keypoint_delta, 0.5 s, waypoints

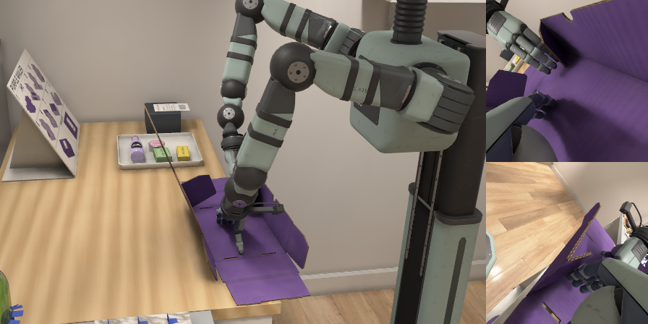R 23 701 1447, 1 100 0, 24 0 -97, 81, tips 13 -11 103, 17 89 104, 3 89 105, -11 90 102. L 6 731 1269, 0 100 1, 22 1 -97, 81, tips 12 31 89, 18 -110 90, 4 -112 91, -11 -111 88. Base. Camera 1530, 1 39 92, 100 -3 0

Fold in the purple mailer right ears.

R501501500t500500500i501502500m501499501r499501500 L498510506508494486506507485t500500500i500500500m498513507r500499500 B500500500
